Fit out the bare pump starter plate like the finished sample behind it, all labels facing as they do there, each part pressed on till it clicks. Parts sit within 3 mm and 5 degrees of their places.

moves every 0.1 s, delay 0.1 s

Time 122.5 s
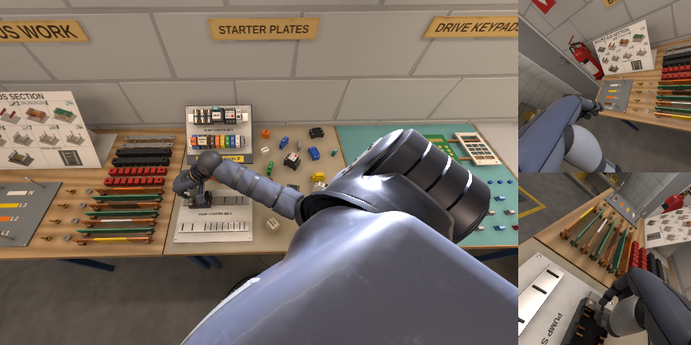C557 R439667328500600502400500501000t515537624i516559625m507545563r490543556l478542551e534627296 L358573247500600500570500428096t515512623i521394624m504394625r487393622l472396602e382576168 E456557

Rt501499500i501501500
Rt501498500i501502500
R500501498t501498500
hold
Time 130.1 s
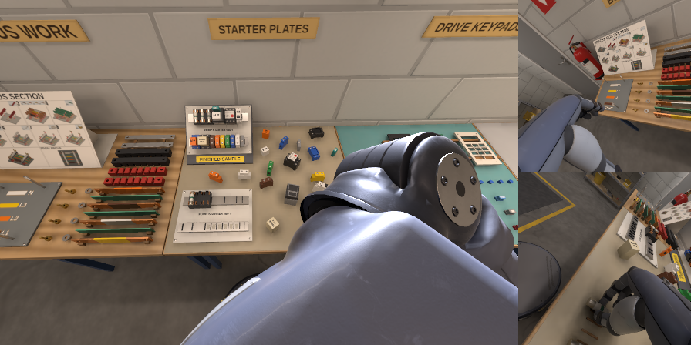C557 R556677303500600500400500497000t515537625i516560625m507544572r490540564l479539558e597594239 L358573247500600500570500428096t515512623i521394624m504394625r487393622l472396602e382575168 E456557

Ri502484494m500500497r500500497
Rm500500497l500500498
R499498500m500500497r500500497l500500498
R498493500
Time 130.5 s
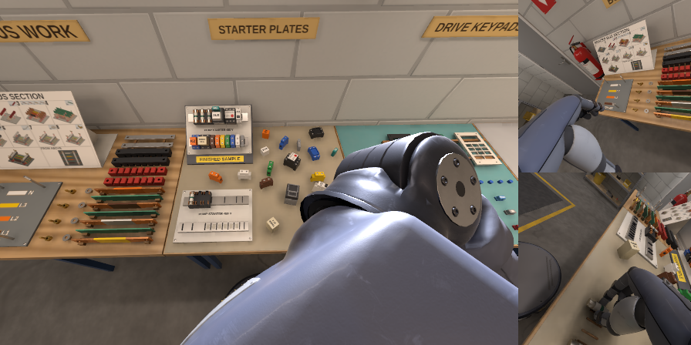C557 R556677303500600500400500497000t515537625i516560625m507544569r490540561l479540555e597594239 L358573247500600500570500428096t515512623i521394624m504394625r487393622l472396602e382575168 E456557

R491483502m500500497r500501497l500501498
R479471505
R466469509m500500497r500501498l500501498
R457475511e496513512
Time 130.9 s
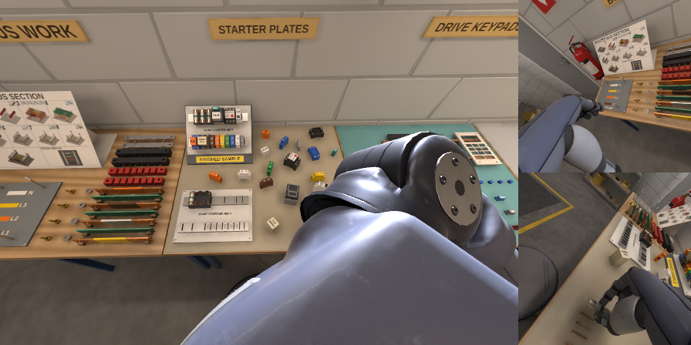C557 R550668304500600500400500497000t515537625i516560625m507544565r490541558l478541553e598592239 L358573247500600500570500428096t515512623i521394624m504394625r487393622l472396602e382575168 E456557

R452483513e491522517
R450489513i503484494m500501498r499501499e487527521
R450493513
R449495513
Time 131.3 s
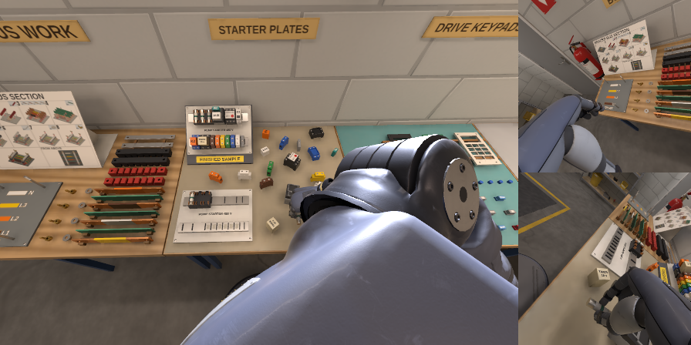C557 R530662309500600500400500497000t515537625i516560625m507544563r490541557l478541552e595601246 L358573247500600500570500428096t515512623i521394624m504394625r487393622l472396602e382576168 E456557

R449495513r500502499
R449495513e471531528
R449495513e466530527
R449496513e464528528
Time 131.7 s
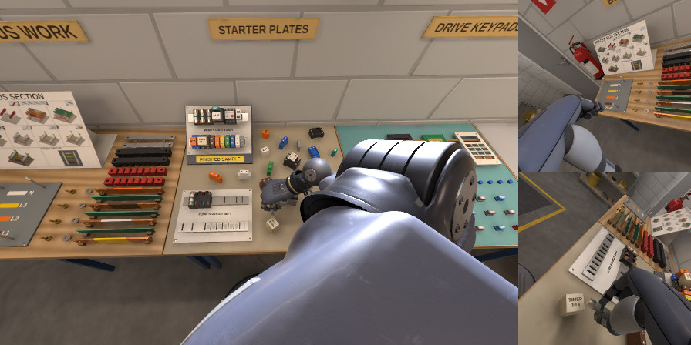C557 R508660315500600500400500497000t515537625i516560625m507545562r490543556l478541551e585614258 L358573247500600500570500428096t515512623i521394624m504394625r487393622l472396602e382576168 E456557

R449496513e462524529
R449495512e460521528
R449495512e458518526
R450496513e457515525
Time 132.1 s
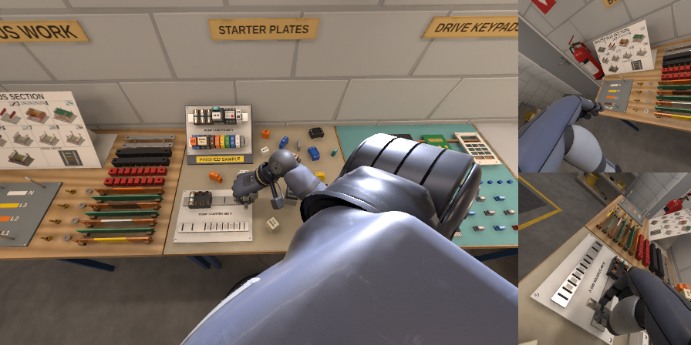C557 R486658320500600500400500497000t515537625i516560625m507545562r490543556l478541551e569624271 L358573247500600500570500428096t515512623i521394624m504394625r487393622l472396602e382575168 E456557

R450497513e458511526
R449499513e465505533
R451504512e467502530
R456509511e472499527
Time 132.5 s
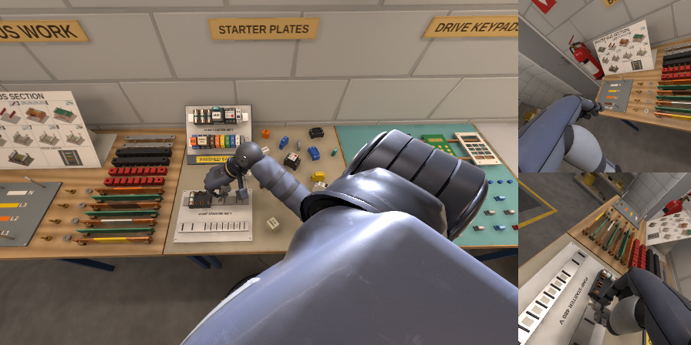C557 R465657326501600500400501497000t515537625i516560625m507545562r490543556l478541551e552629283 L358573247500600500570500428096t515512623i521394624m504394625r487393622l472396602e382575168 E456557

R466513508e481497522
R480516506
R492514502
R498507500
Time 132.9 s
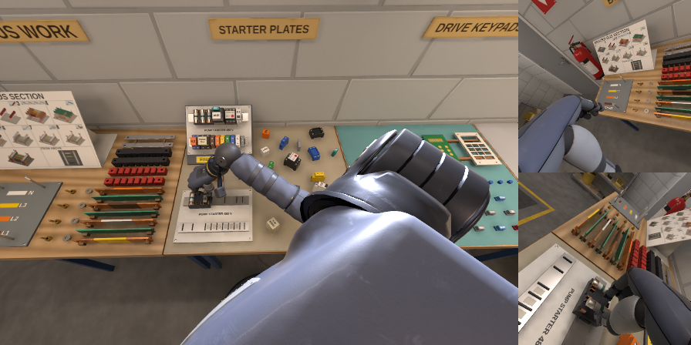C557 R452663329501600500400501497000t515537625i516560625m507545562r490543556l478541551e542628292 L358573247500600500570500428096t515512623i521394624m504394625r487393622l472396602e382575168 E456557

hold
hold
hold
R501503501500501500500
R501506501500503500500
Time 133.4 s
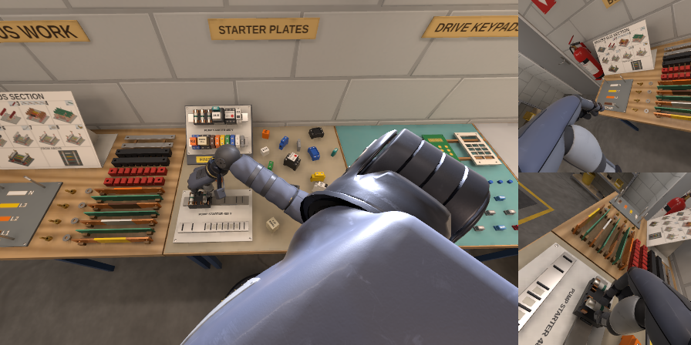C557 R452664329500600500400500497000t515537625i516560625m507545562r490543556l478541551e542628292 L358573247500600500570500428096t515512623i521394624m504394625r487393622l472396602e382576168 E456557

R501507501
R501505500
R501503499
R500501497
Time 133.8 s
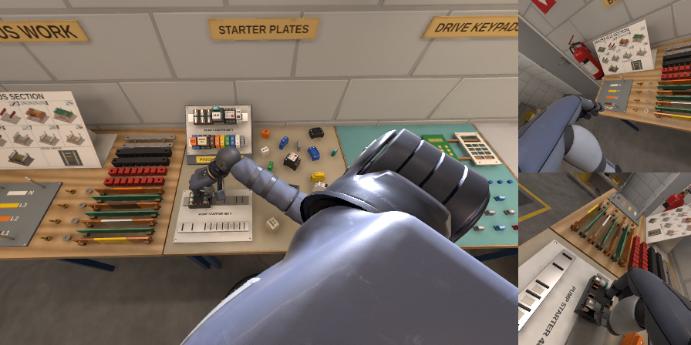C557 R452666329500600500400500500000t515537625i516560625m507545562r490543556l478541551e542629291 L358573247500600500570500428096t515512623i521394624m504394625r487393622l472396602e382576168 E456557

R500501496
R500501495t502513496i502487496
Rt501504499i501496499
Rt501499500i500501500
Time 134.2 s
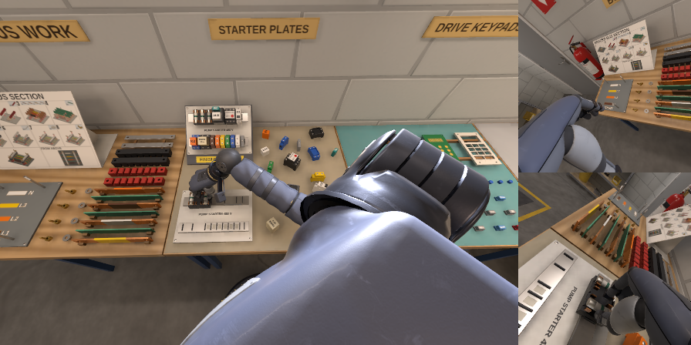C557 R452667328500600500400500500000t514538625i516560625m507545562r490543556l478541551e543629290 L358573247500600500570500428096t515512623i521394624m504394625r487393622l472396602e382575167 E456557

Rt501498500i500502500
Rt501498500i500502500
hold
hold
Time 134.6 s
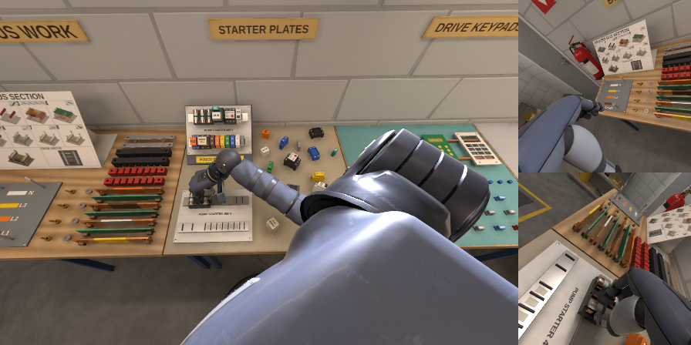C557 R452667328500600500400500500004t515535625i516563626m507545562r490543556l478541551e543629290 L358573247500600500570500428096t515512623i521394624m504394625r487393622l472396602e382576168 E456557

Ri500499500
R500499501i500497500
R500495503
R499491504t500505500i500496500m499499512r500497510l501498508
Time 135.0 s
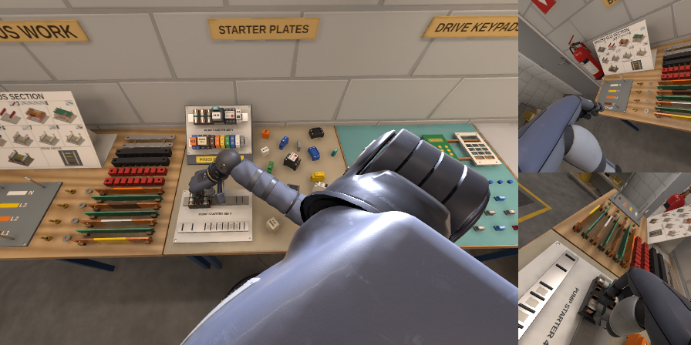C557 R452667328500600500400500500004t515535625i516562626m507545562r490543556l478541551e543629290 L358573247500600500570500428096t515512623i521394624m504394625r487393622l472396602e382575168 E456557

R499493503t500506500i499499500
Rt500506500
Rt500504499i500496499
R501501500t501509497i502488497m500500499r500500499l500500499
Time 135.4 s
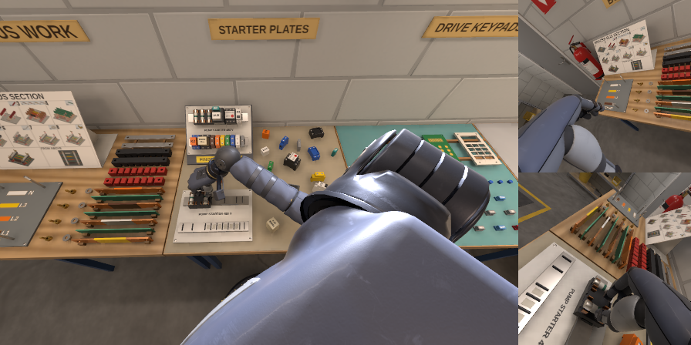C557 R452665329500600500400500500000t515541625i515561626m506544574r490540565l479539559e542629291 L358573247500600500570500428096t515512623i521394624m504394625r487393622l472396602e382575168 E456557

R501506500t501507497i502490497m500500497r500500497l500500497
R501511500t500506498i501493498
R501514500t500507497i501493498m500500497r500500497l500500498
R502516499t501506498i501494499m500500497r500501498l500501498
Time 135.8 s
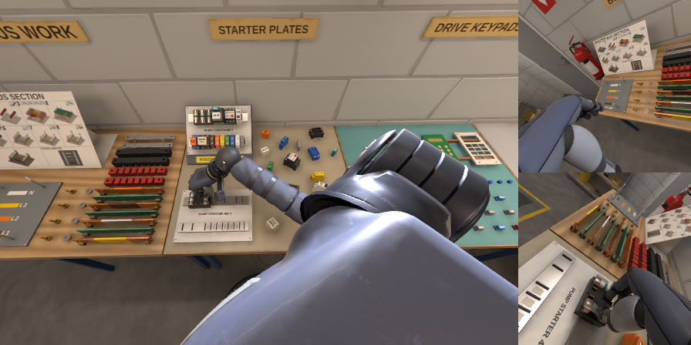C557 R452666329500600500400500500000t515543624i516555625m506544571r490540563l479539557e542629291 L358573247500600500570500428096t515512623i521394624m504394625r487393622l472396602e382576168 E456557

R502513500t501505498i501495498m500500497r500501498
Ri501496498
Rt501506498i501494498
Rt501505499i501495499
R502511500
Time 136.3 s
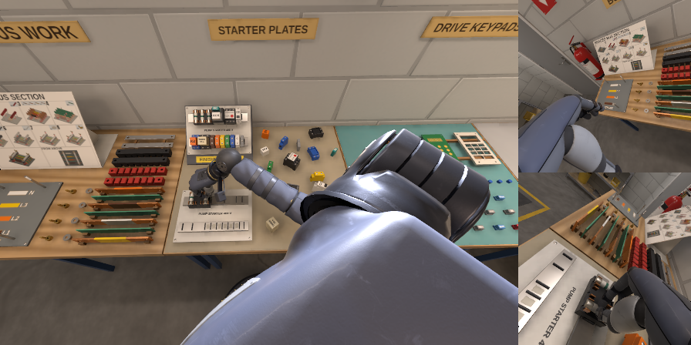C557 R451667330499600501400499500000t515543623i517555625m506544568r490541561l478540555e542629291 L358573247500600500570500428096t515512623i521394624m504394625r487393622l472396602e382576168 E456557

R501506500t500503499i500497499m500500501r500500501l501499501
R500501500t500498500i499500500m500499503r500499503l501499503
R500500500t500494501i499502501m500499504r500499505l501499504
R500498500t500494501m500499504
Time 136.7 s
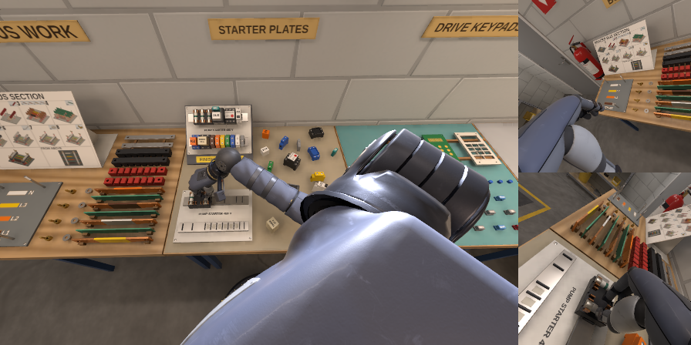C557 R452666329500600500400500500000t515542624i516555625m506543570r490540563l479539557e542629291 L358573247500600500570500428096t515512623i521394624m504394625r487393622l472396602e382575168 E456557

R501492500t500495501i500503501m500500502l500500502
R504484501500499500500t500495500i500505500m500501502
R513475507500496500500t500488500i499512500
R523469513500492500500t500481500i499519500e514494518
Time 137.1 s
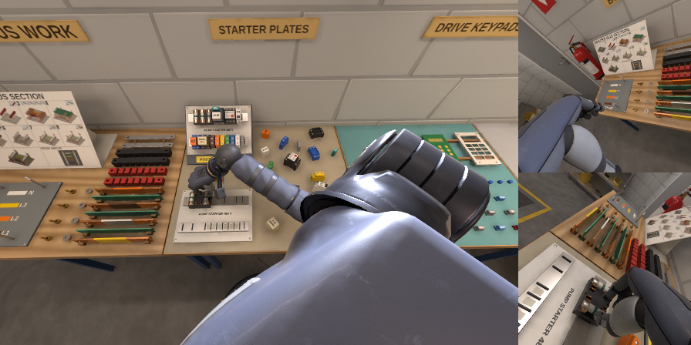C557 R453662329500600500400500498001t515535625i516559626m506543574r490540566l479539559e543628292 L358573247500600500570500428096t515512623i521394624m504394625r487393622l472396602e382575168 E456557

R534474518500489500500t500482500i499518500e521491521
R541483521499486500500e527488522
R544492523499485500500e529486521
R544498523500485500500e528485518
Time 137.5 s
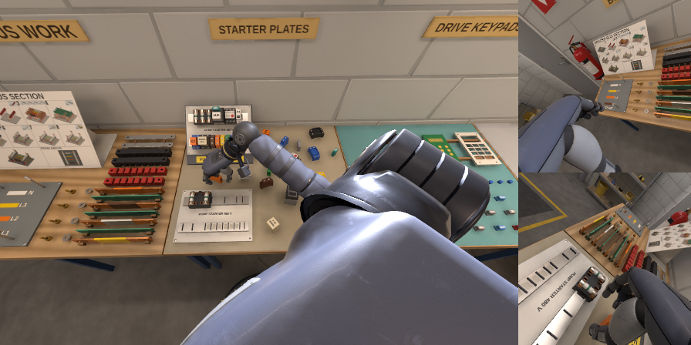C557 R468652337500600500402500481030t515516625i515578626m506544574r490540566l479539559e551625300 L358573247500600500570500428096t515512623i521394624m504394625r487393622l472396602e382575168 E456557

R544502523500485500500e527485517
R544502524500485500500e524484516
R544503524500485499500e521484515
R544503524500485499500
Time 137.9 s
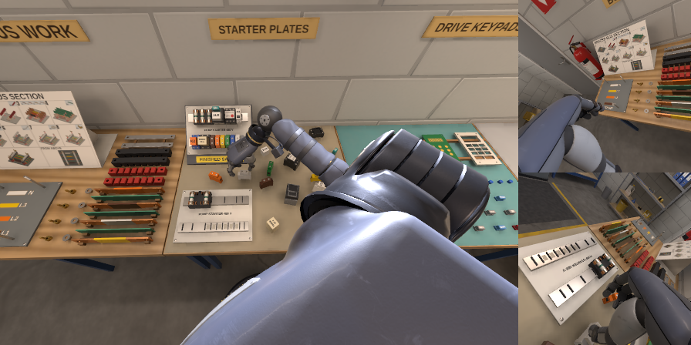C557 R486652347499600500408500460031t515515624i515579626m506544574r490540566l479539559e563618307 L358573247500600500570500428096t515512623i521394624m504394625r487393622l472396602e382576168 E456557

R545503523500485500500
R545502523500485500500
R544503523500485500500
R544503524500485499500
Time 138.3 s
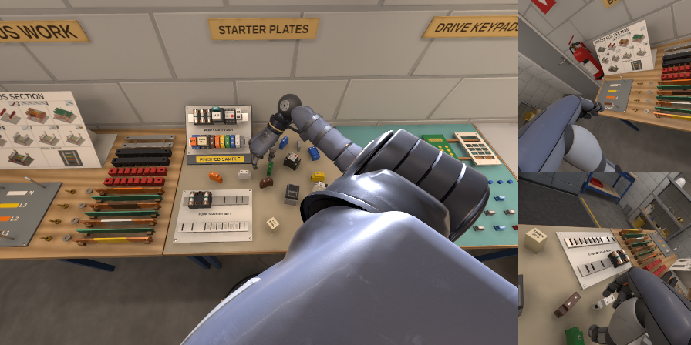C557 R505654357499600500419500441031t515515624i515579626m506544574r490540566l479539559e571611313 L358573247500600500570500428096t515512623i521394624m504394625r487393622l472396602e382576168 E456557

R544504523500485499500
R543504523500485499500
R541507521500486500500
R536509519500487500500
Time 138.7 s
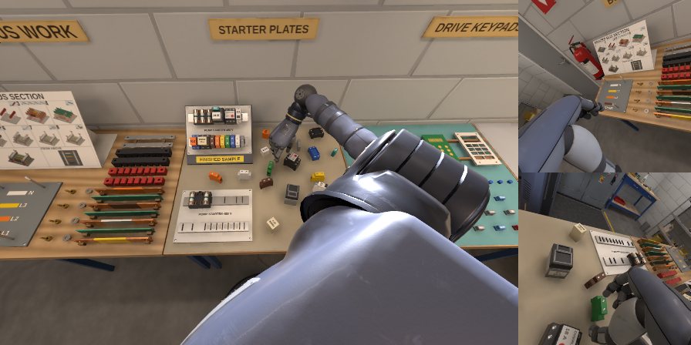C557 R524655367500600500434500425031t515515624i515579626m506544574r490540566l479539559e575603320 L358573247500600500570500428096t515512623i521394624m504394625r487393622l472396602e382576168 E456557

R526512514500490499500e501486513
R516512509500494499500
R508508504
hold
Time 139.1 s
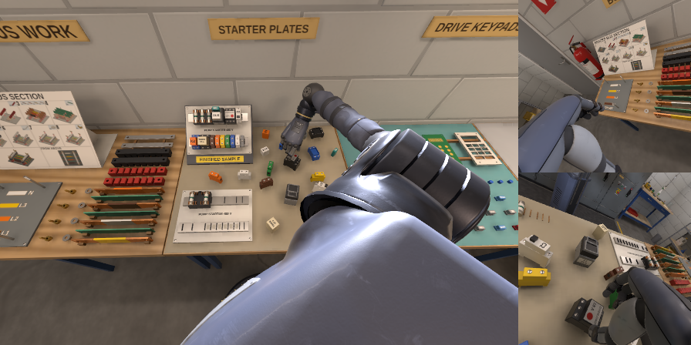C557 R534660372500600499444499417031t515515624i515579626m506544574r490540566l479539559e575598325 L358573247500600500570500428096t515512623i521394624m504394625r487393622l472396602e382575168 E456557

hold
hold
R500509499501500500500
R500518499t500506500i500495500
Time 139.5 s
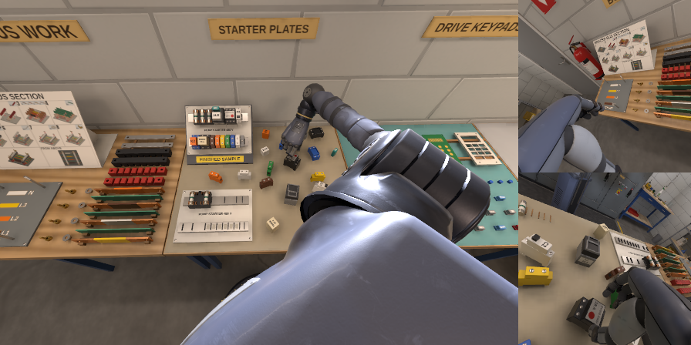C557 R534660372500600500444500417031t515515624i515579626m506544574r490540566l479539559e575598326 L358573247500600500570500428096t515512623i521394624m504394625r487393622l472396602e382575168 E456557

R500517499t500507500i500494500
R499509500i500494500
R499504500t500505500i500494500
R500503500t500501500i500498500
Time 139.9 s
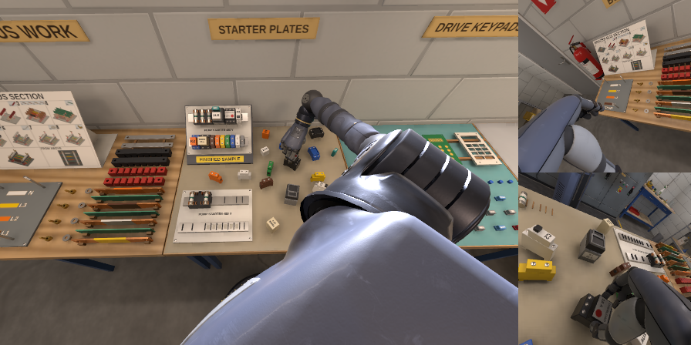C557 R534666372500600500444500417023t515521625i515573626m506544574r490540566l479539559e573600325 L358573247500600500570500428096t515512623i521394624m504394625r487393622l472396602e382575168 E456557

Rt500507499i501492499m500500499r500500499l500500499
Rt501513497i502486497m500500497r500500497l500500497
R500501500t501518495i502482495l501500497
Rt501517496m500500497r500500497
R500500500t501519496i502482496m500500497r500500497l501501498
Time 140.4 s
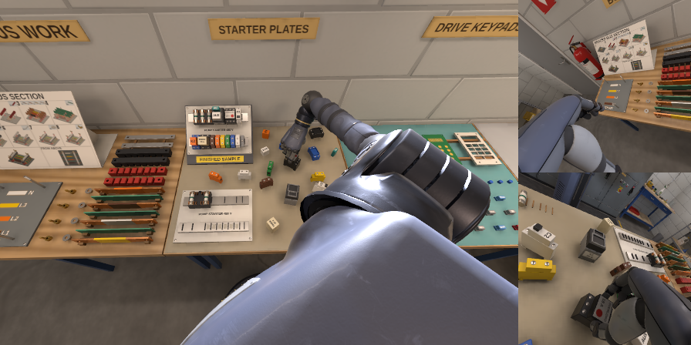C557 R534667372500600500444500417021t515522624i515571626m506544572r490540563l479539557e573600325 L358573247500600500570500428096t515512623i521394624m504394625r487393622l472396602e382575168 E456557

R500495500i502482496m500500497l501500498
R498488499500501500500m500500497r500500497l500500498
R492474494500504500500t501518496m500500497r500500497l500500498
R484463488500507500500
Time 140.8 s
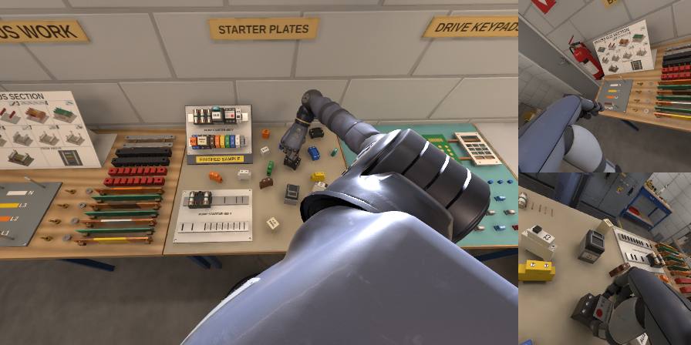C557 R534665372500600500443500418021t515522624i515572626m506544568r490540560l479540555e574600325 L358573247500600500570500428096t515512623i521394624m504394625r487393622l472396602e382575168 E456557

R474464481500511500500m500500497r500501498l500501498
R466473476500515500500
R462485473500517500500
R461492473500518500500m500501498r499501499l500501499
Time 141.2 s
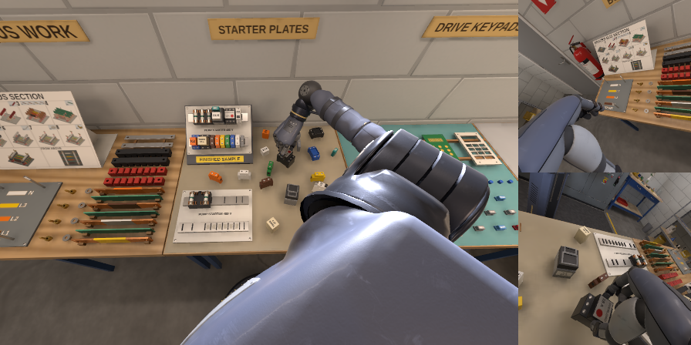C557 R523651365501600501432501427021t515522624i515572626m506544565r490540558l479540552e579600320 L358573247500600500570500428096t515512623i521394624m504394625r487393622l472396602e382575168 E456557

R461497472499518501500
R461498472499518501500
R461499472500518501500r500501499
R461499472500518500500
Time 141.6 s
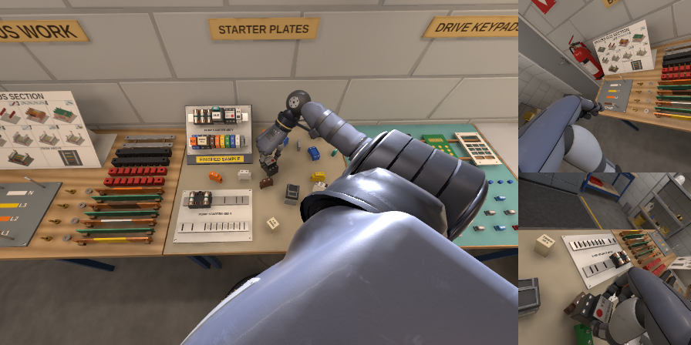C557 R507649353501600500415501447021t515522624i515572626m506545563r490541557l478541552e579606313 L358573247500600500570500428096t515512623i521394624m504394625r487393622l472396602e382575168 E456557

R461500472500518500500
R461501473500517501500
R461503473500517501500e481521479
R462506473500518501500e477522476
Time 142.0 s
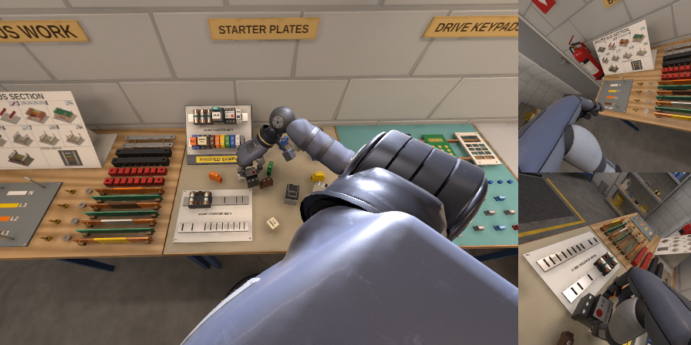C557 R490649341501600500404501471021t515522624i515572626m506545563r490542556l478541551e575613306 L358573247500600500570500428096t515512623i521394624m504394625r487393622l472396602e382575168 E456557

R465513475500516501500e478521475
R471519479500513500500
R481521486500509500500
R491518493
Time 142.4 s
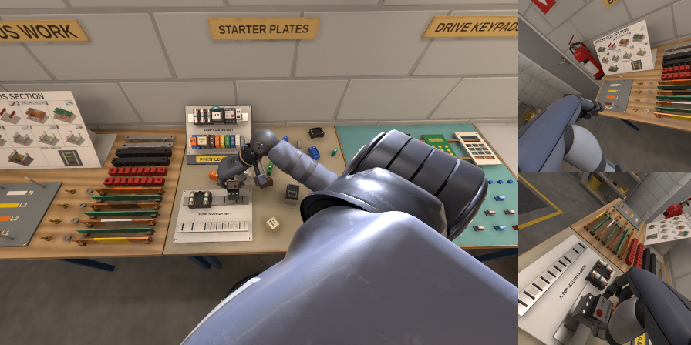C557 R476655331500600500400500493021t515522624i515572626m506545563r490542556l478541551e566622296 L358573247500600500570500428096t515512623i521394624m504394625r487393622l472396602e382575168 E456557

R498511498
hold
hold
hold
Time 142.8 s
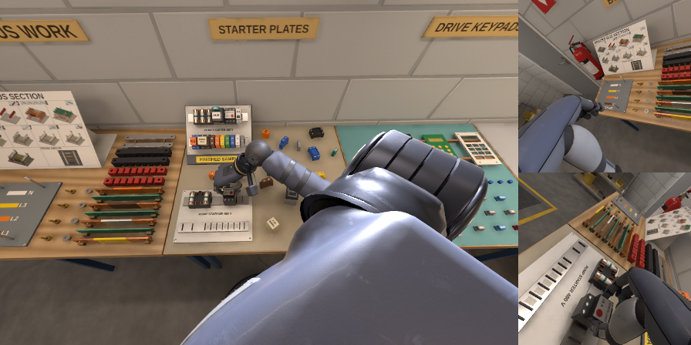C557 R473660329500600500400500497021t515522624i515572626m506545563r490542556l478541551e564623293 L358573247500600500570500428096t515512623i521394624m504394625r487393622l472396602e382575168 E456557

R500502499500501501500
R500504499501501501500
R501506499501500501500
R501507499
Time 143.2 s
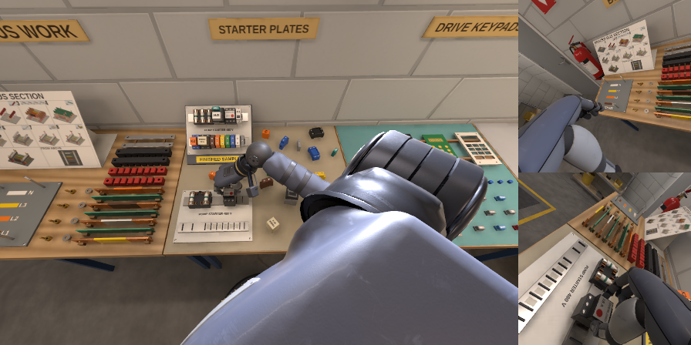C557 R473661329499600501400499498021t515522624i515572626m506545563r490542556l478541551e565624292 L358573247500600500570500428096t515512623i521394624m504394625r487393622l472396602e382575168 E456557

R501508500
R500507500
R500505500
hold
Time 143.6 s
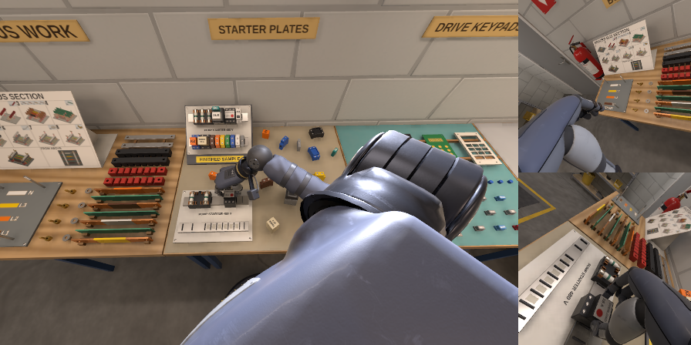C557 R473664329499600501400499498021t515522624i515572626m506545563r490542556l478541551e565624291 L358573247500600500570500428096t515512623i521394624m504394625r487393622l472396602e382575168 E456557

hold
hold
R501505500t502521495i503478494r500501500
R501507500t504532489i505468488m500500501
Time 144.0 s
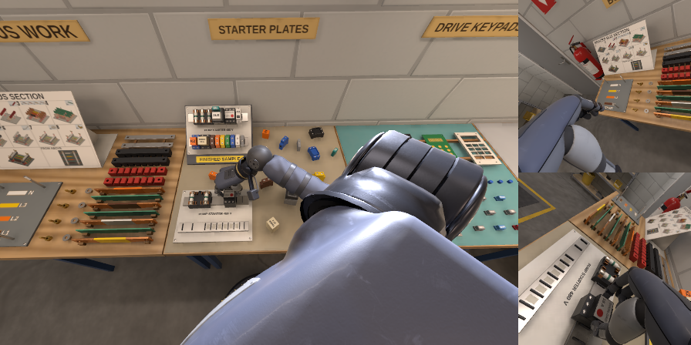C557 R473664329499600501400499498021t515522624i515572626m506545563r490542556l478541551e565624291 L358573247500600500570500428096t515512623i521394624m504394625r487393622l472396602e382575168 E456557

R502510500t504534488i506466487
R502513500
R502513500t504534488i506466487m500500499
hold
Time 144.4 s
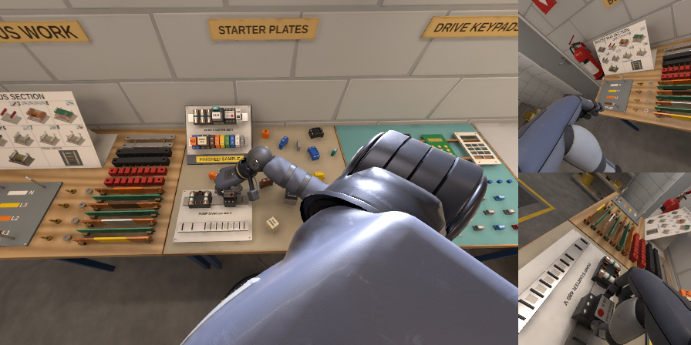C557 R473665330498600502400498498020t515523624i514571625m506545563r490543556l478541551e564624292 L358573247500600500570500428096t515512623i521394624m504394625r487393622l472396602e382576169 E456557

hold
hold
R503516499t504536487i504463485
R503519498t504538485i504461483
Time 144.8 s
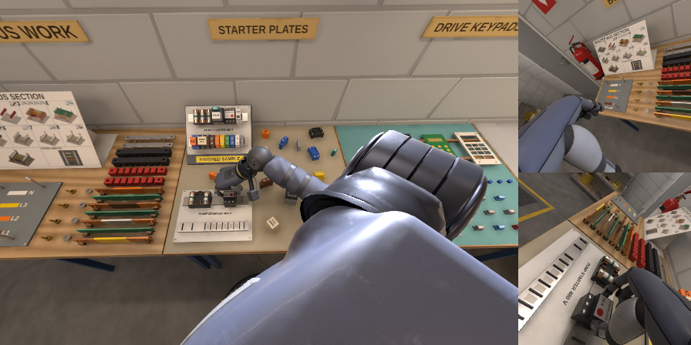C557 R473665330498600502400498498020t515523624i517571625m506545562r490543556l478541551e564624291 L358573247500600500570500428096t515512623i521394624m504394625r487393622l472396602e382576168 E456557

R503519499t504539485
R503518500
hold
hold
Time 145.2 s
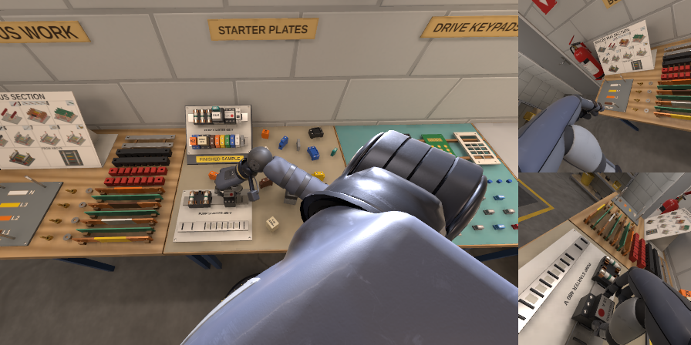C557 R473665330497600502400497498020t514523624i515571625m506545562r490543556l478541551e564624292 L358573247500600500570500428096t515512623i521394624m504394625r487393622l472396602e382576169 E456557

R502509500t504530490i505470489
R501501500t501511498i501489498
R500499500t500499500i499500500
R500498499t499498500i498502500
